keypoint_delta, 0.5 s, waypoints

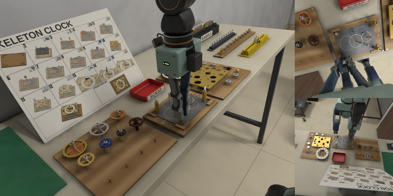R 52 346 473, 1 100 0, 67 -1 75, 10. Base. Camera 396, -6 53 84, 99 11 0

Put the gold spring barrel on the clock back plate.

R500499500493500492507500507
